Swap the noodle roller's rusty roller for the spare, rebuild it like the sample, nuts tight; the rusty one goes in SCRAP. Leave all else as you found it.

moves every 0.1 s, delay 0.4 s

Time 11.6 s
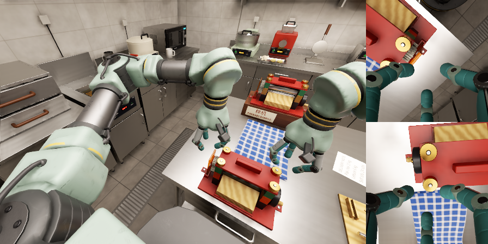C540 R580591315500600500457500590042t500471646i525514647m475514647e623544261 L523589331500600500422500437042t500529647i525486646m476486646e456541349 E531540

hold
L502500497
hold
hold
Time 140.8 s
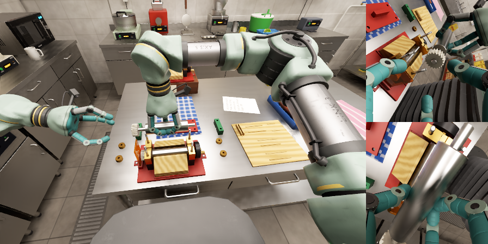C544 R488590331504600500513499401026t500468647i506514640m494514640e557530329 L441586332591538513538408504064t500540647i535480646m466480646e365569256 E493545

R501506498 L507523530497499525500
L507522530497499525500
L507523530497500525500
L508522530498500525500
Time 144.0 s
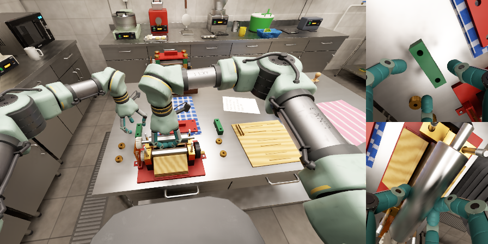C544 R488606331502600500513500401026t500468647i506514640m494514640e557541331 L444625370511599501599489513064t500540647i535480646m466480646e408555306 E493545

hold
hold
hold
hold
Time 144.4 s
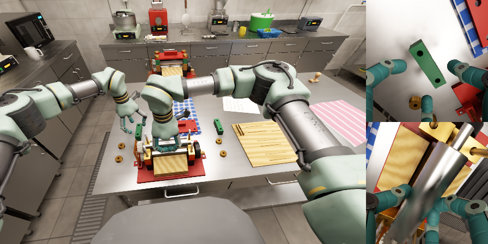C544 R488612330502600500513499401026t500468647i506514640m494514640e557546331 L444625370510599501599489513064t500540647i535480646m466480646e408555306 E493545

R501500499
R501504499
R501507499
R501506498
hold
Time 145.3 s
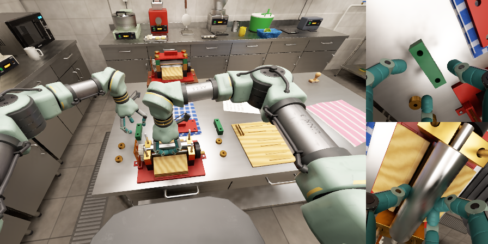C544 R488617330502600500513499401026t500468647i506514640m494514640e557549331 L444625370510599501599490513064t500540647i535480646m466480646e408555306 E493545

Rt500500501i499500500m501500500
Rt500498500i501501500m499501500
R501501499t500497499i502501500m498501500
Rt500497499i503501500m497501500
R501498499t500494499i513504503m487504503
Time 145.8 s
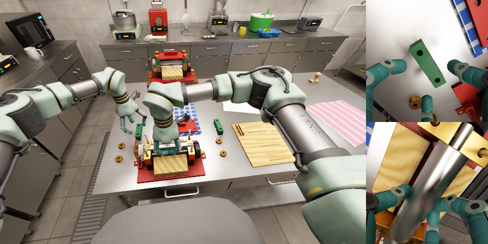C544 R488617331502600500513500401027t500467647i506514640m494514640e557549331 L444625370510599501599490513064t500540647i535480646m466480646e408555306 E493545

R501480499t500491500i523510505m477509505
R502461499500499500500t500495500i525505505m475505505
R505443502500497500500t500500499m483502504
R510439506500493501500t500502500i509499502
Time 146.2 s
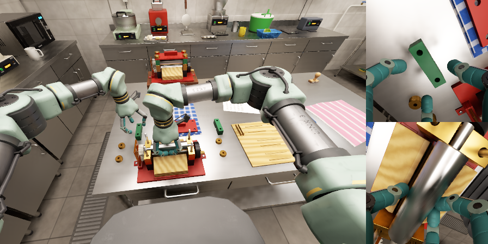C544 R488618331502600500513500401033t500463647i508516640m491516640e557550332 L444625371510599501599489513064t500540647i535480646m466480646e408555307 E493545

R518450513500487501500t500502500
R527467519499481501500
R533484524499477501500
R535494526499476502500
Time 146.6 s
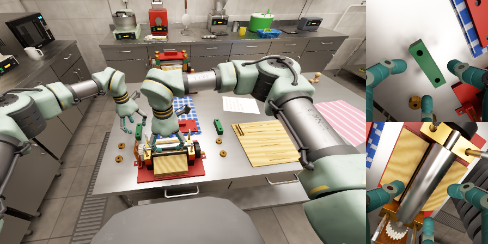C544 R489605331502600500515500401065t500458646i533521646m466521646e557543331 L444625370510599501599489513064t500540647i535480646m466480646e408555307 E493545

R535498526500476502500
R535499525500476502500
R535498525501475502500
R535498525501475502500
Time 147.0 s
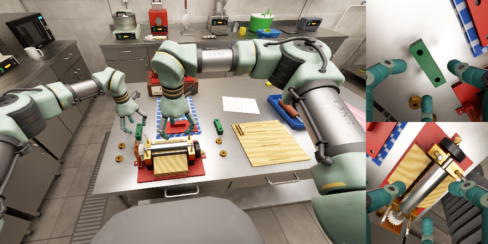C544 R497595338501600500535500406066t500459647i535521647m465521647e565533329 L444625371511599501599489513064t500540647i535480646m466480646e408555307 E493545

R535499525501475502500
R534499526501475502500
R534499526501475502500
R534499526501475502500
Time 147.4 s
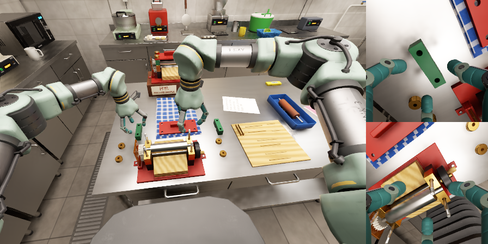C544 R508595347498600500560501420066t500459647i535521647m465521647e576532327 L444625370510599501599490513064t500540647i535480646m466480646e408555307 E493545

R534499525501475502500
R535499526501475502500
R535498526501475502500
R534498526502475502500
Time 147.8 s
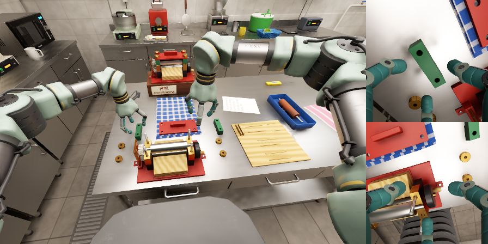C544 R519595356496600500580503440066t500459647i535521647m465521647e584532325 L444625371510599501599490513064t500540647i535480646m466480646e408555307 E493545

R534498525502476502500
R534499525502476502500
R534502525502475502500
R534507525502475502500
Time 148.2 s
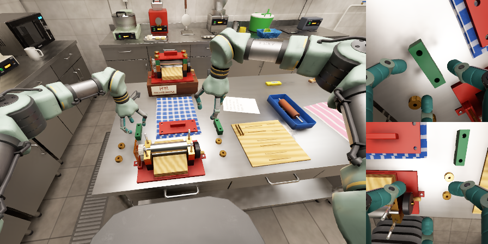C544 R531595365494600499594506465066t500459647i535521647m465521647e590532323 L444625371510599501599490513064t500540647i535480646m466480646e407555307 E493545

R530524522502478502500
R525541518502482502500
R516558511501488501500
R508564505
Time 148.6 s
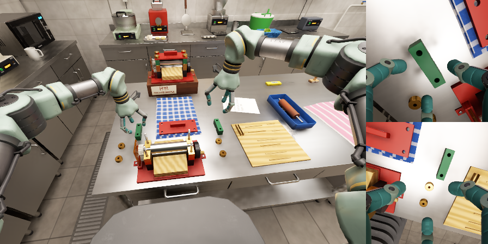C544 R542595375491600499599509493066t500459647i535521647m465521647e593532322 L444625370510599501599490513064t500540647i535480646m466480646e407555307 E493545

R502562501
R500552499
R499534498501500500500
hold
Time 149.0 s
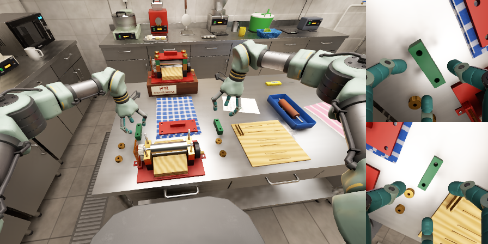C544 R550609381489599498599511513066t500459647i535521647m465521647e594539322 L444625370510599501599490513064t500540647i535480646m466480646e407555307 E493545

hold
hold
hold
R500499499
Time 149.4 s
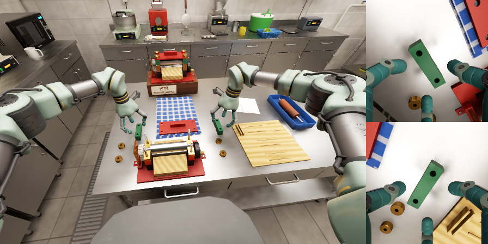C544 R550626381490599498598511514066t500459647i535521647m465521647e594550324 L444625370510599501599490513064t500540647i535480646m466480646e407555306 E493545

R500500499t500504500i497497500m504497500 L500501498t500496500i497502500m503502500
R499508499t500510500i491494500 L500510498t500495500i496502500m504502500
R498517499t500505500i496497500m505497500 L500520498501500500500t500495500m504502500
R498521498t500505500i495497500m505497500 L500525498t500495500i496502500m504502500
R498520499t500503500i497498500m505497500 L500523499t500495500i496502500m504502500
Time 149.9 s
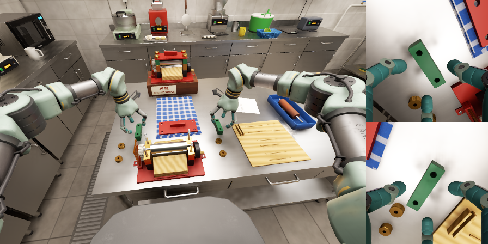C544 R550627381489599498598511514066t500459647i535521647m465521647e594551324 L444625370510599501599490513064t500540647i535480646m466480646e407555307 E493545

R499512499t500508498i490494497m509495497 L500514499i496502500m504502500
Rt500502500i498499500m502499500
L500501498t500493498i492504498m508505498
Rm498501501 Lt500500499i499501500m501501500
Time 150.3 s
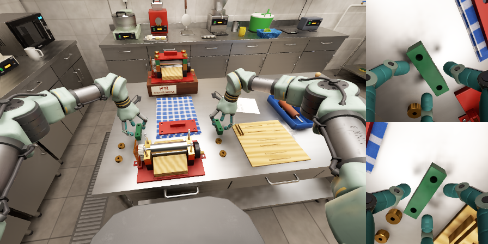C544 R549632381489599498598511514051t500467647i529517647m471517647e593554324 L444632370510599501599490513053t500533647i530483646m470483646e408558307 E493545

Lt500501500
hold
hold
hold
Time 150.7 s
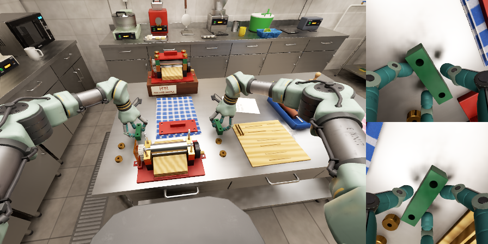C544 R549635381489599498598511514043t500470647i525515646m474515647e592556324 L444634370510599502599490513040t500528646i525486646m476486646e408560307 E493545

R498498498 L498499499
hold
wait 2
L500498498
hold
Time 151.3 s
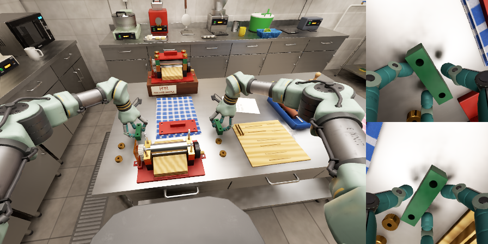C544 R549635381489599498598511514045t500470647i526515647m474515647e592556324 L444635370510599502599490513044t500530646i526485646m474485646e408560307 E493545

hold
Rt500509500i493496500m507496500 Lt500492500i493503500m507504500
Rt500512500i490494500m510494500 Lt500489500i490505500m510506500
Rt500512500i490494500m510494500 Lt500488500i490505500m510506500
Rt500505498i493496497m506496497 Lt500499499i499501499m501501499
Rt500512493i486491491m514491491 Lt500492495i493506494m508506494
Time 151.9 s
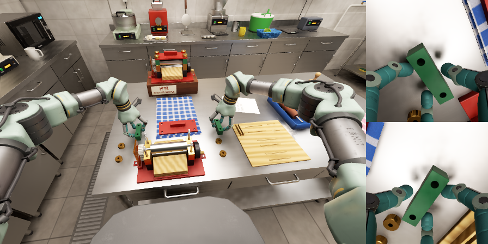C544 R549634381489599498598511514044t500470647i526515647m474515647e592556324 L444635370510599502599490513044t500530646i526485646m474485646e408560307 E493545

Rt500519489i479486485m521486485 Lt500485491i484512489m516512488
Rt500520490i481486487m519486487 Lt500481490i481514488m519514487
Rt500522490i485486490m515486490 Lt500478490i485513491m515513491
R500488498i490487492m511487492 L500489498t500477489i493513495m507513495
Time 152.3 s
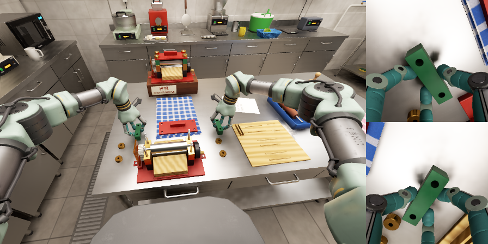C544 R549634381489599498598511514028t500476648i517512647m483512646e592556324 L444634371510599502599490513031t500525647i519487646m481488647e408560307 E493545

R500471498 L499472498t500478490i497513496m504513496
R499451499 L499453498i498514496m503515496
R499436498 L500437498
R499429497 L500430497i498515495m502516495
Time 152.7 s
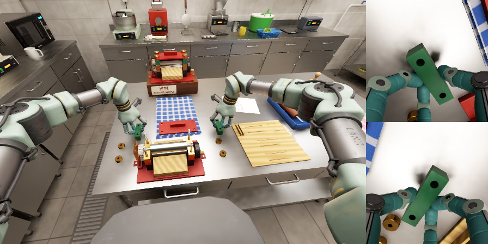C544 R549634381489599498598511514017t500477646i506511641m493511642e592556324 L444634370510599501599490513017t500524646i507490641m493490641e408560306 E493545

R498427496 L501428496
R494429492 L503430492i499515495m500516495
R488433485 L508435484t500477489i500515496m499516495
R478444474 L514444472
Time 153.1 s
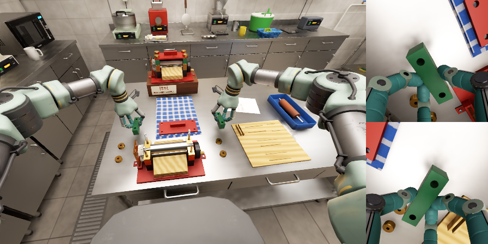C544 R549620381490599498599511514017t500477647i506511641m493511642e594549323 L444621370510599502599490513017t500524646i508490642m493490642e406553305 E493545

R468457462i491486492m511486491 L521457458500499500500i502516496m498517496
R461474453 L526473448
R457488449 L529489442i503516497m497517497
R456499448 L530499440
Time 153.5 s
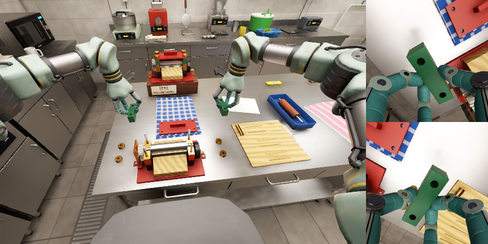C544 R547598378489599499598511514017t500477647i506511641m493511642e594536321 L445599368510599502599490513017t500525646i508491642m493491642e405539304 E493545

R455503448 L530505440
R455505448 L529506444
R454505447 L526506450
R457504450 L519503462t500476487i503516496m496517496
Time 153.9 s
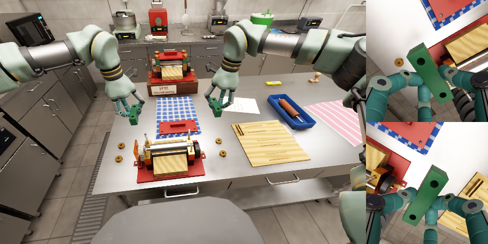C544 R534590364490599499599510514017t500477647i506511642m493511642e596529320 L454590352510599502599490514017t500525646i508491642m493491642e400533300 E493545

R462504455 L511501477
R472502467
R484500480
Rm510485490
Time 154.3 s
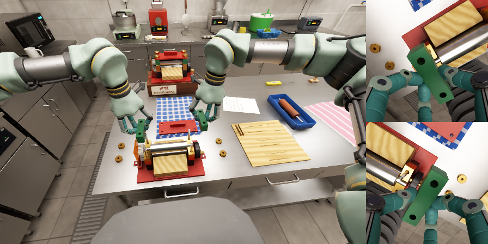C544 R520592347490599499599510514017t500477647i506511642m493511642e592529321 L464593334510599502599490514017t500525647i508491642m493491642e397534298 E493545

hold
hold
hold
hold
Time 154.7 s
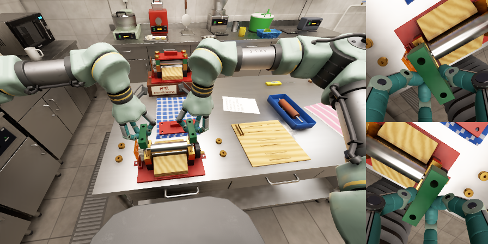C544 R511594337490599499599510514017t500477647i506511642m493511642e586530324 L466594331510599502598490514017t500526646i508491642m492492642e397535298 E493545

R500499498500501500500 L500499498502500502500t500475487i503516497m496516497
R501501498500502500500 L500500497503500504500
R501503498 L500502497
R501505498 L500503497502500502500
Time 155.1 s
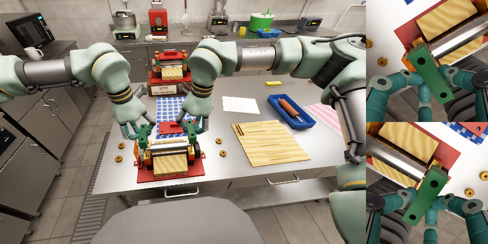C544 R511594336489599498598511514017t500477647i506511642m493511642e586530324 L466594331510599502598490514017t500526646i508491642m492492642e397535298 E493545

R501505498 L500505499e502509503
R500505499 L500505499
R500503499 L500503499
hold
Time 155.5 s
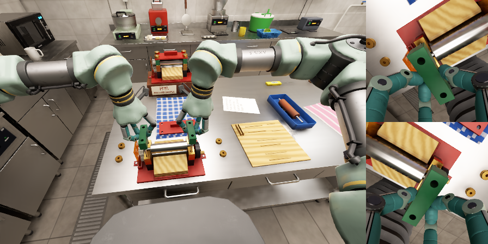C544 R511595336490599498599511512017t500477647i506511642m493511642e586531324 L466595330507600504599493514017t500526646i508491642m492492642e398534299 E493545

hold
hold
hold
Ri491485492m510484490
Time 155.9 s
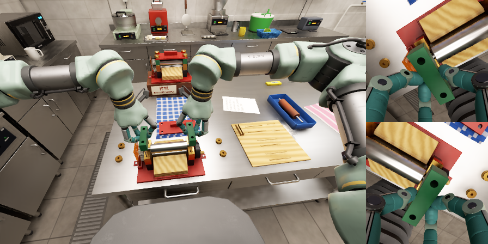C544 R511597336490599498599511512017t500477647i506511642m493511642e586532324 L466597331507600505599493514017t500526646i508491642m492492642e398536299 E493545

R500499499500501499500 L500499498500500501500
R500502499 L500503498501500502500
R500506498 L501506498
R500508498 L501509498
R500507498 L501507498
hold
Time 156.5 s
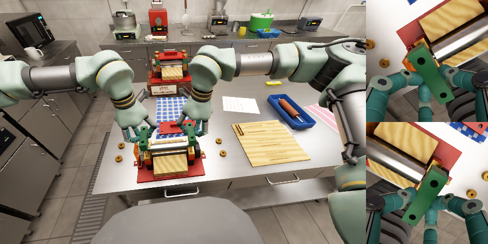C544 R511597336490599499599510512016t500476647i506511642m493511642e586532325 L466597331506600505599493514017t500526646i508491642m492492642e398536299 E493545

R501501498
hold
hold
R501498497504500501500
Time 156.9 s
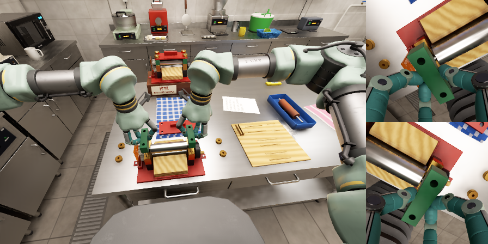C544 R511600336490600499599510511016t500476647i506510642m493511642e585534325 L466600330505600505599495514017t500526646i509492642m492492642e398538300 E493545

R502497496508500502500
hold
R501497497505500501500
hold
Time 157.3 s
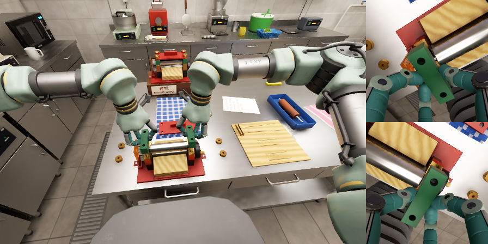C544 R511600337490600499599510511016t500476647i506510642m494510642e586534325 L466601330505600505599495514017t500526646i509492642m492492642e398538300 E493545

R500498499 L500498499t500478491i489510491m511510491
hold
R500499499
Ri492485492m510484490
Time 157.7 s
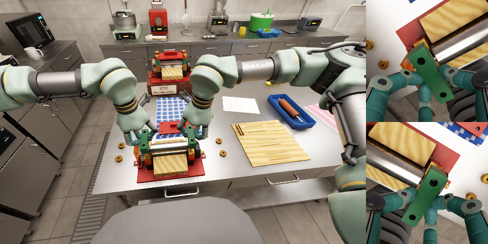C544 R511600336489599505599511512016t500476647i506510642m493510642e587534325 L466601330505600506599495514017t500526646i509492643m492492642e398538300 E493545

hold
hold
R500503498 L499503498
R500509498 L499509498
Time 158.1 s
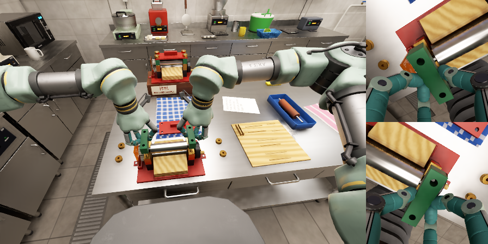C544 R511601336489599506599510512016t500476647i506510642m493510642e587534324 L466601330505600505599495514016t500525646i507490641m493490642e398538300 E493545

R500516498 L499516498
R500519499 L499519499
R499518499 L499518499t500479490i492512493m508512493
R500514498 L500514499
R500507498 L500508498
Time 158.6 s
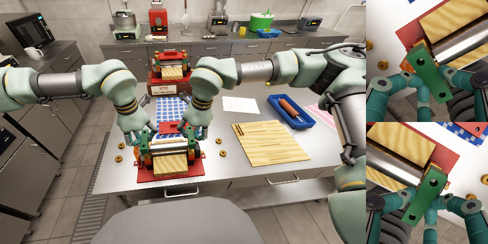C544 R511602336489599506599510512016t500476647i506510642m493510642e587535325 L466602330505600506599494514016t500525646i506490641m494490641e398539300 E493545

R500502498
hold
hold
hold
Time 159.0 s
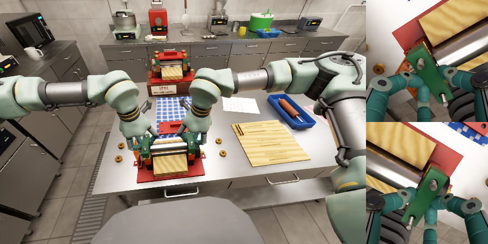C544 R511609336489599506599510512016t500476647i506510642m493510642e587539326 L466609330505600505599494514016t500525646i506490641m494490641e398543300 E493545

Li493513493m507513493
hold
R500501499t500513495i495493496m506492495 L499501499t500488495i495506496m505506496
R500502499t500501500i500499500m501499500 L499502499t500499500i500501500m500501500
Rt500498500i501501500m499501500 Lt500501500i501499500m499499500
Rt500497500i502501500m497501500 Lt500503500i502499500m498499500
R500493499t500496500i503501500m496501500 L499494499t500503500i503499500m497499500
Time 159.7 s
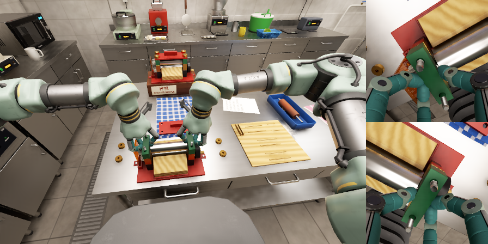C544 R511610336488599506599511512016t500476647i506510642m493510642e587540326 L466609331505600506599494514016t500524646i506490641m494490641e398544301 E493545

R499475499500501499500 L499476499
R498459502500504500500 L497460499500497501500t500502500
R496452507500509500500t500501500 L492452500500492500500
R495460512500515501500t500502500i508501502m494501502 L485460499500486500500t500499500i507498502m493498502
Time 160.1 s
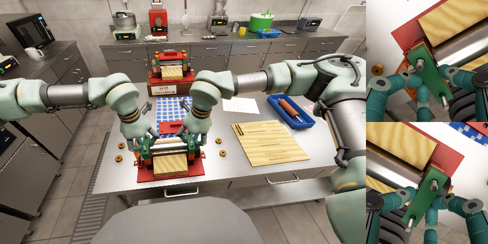C544 R511610337488599506599511512020t500475647i507512642m492512642e587540326 L466610331505600506599494514019t500526646i508489642m493489642e398544301 E493545

R493475518500520501500i510501503m492500503 L479475501499481500500t500498500i510498503m490498503
R491489522500523501500i510501503m491500503 L475488502499478500500i510498504m489498504
R491496524500525501500i507500503m493500503 L473497503499476499500i508499503m492499503
R491499524500525501500 L473499503499475499500m495500502
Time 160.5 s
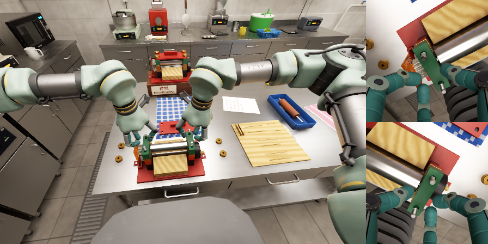C544 R511600337489599506599511508024t500472647i509512642m489513642e587534325 L465600331505600506598495517024t500529646i510488642m490488642e398538299 E493545

R491499524500525501500i503500501 L473499502499475499500i503500501m497500501
R491499523500525501500 L474498501499475500500
R492499523500525501500m499500500 L474499501499476500500
R492499523500525501500 L474499501499476500500
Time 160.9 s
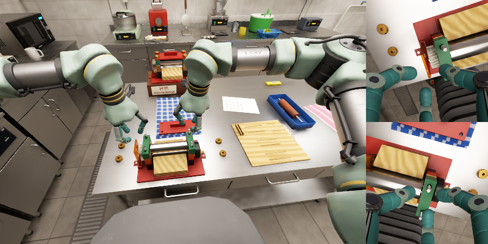C544 R508594345489599508598512483033t500473647i520513646m480512646e583531326 L457594332504600506592494539035t500527646i520487646m480487646e393535295 E493545

R492499524500525501500 L474499502499476500500
R492499524500525501500 L474499502499475500500
R491498524500525501500 L474499502499475500500
R491498523500525502500 L476501501498475500500
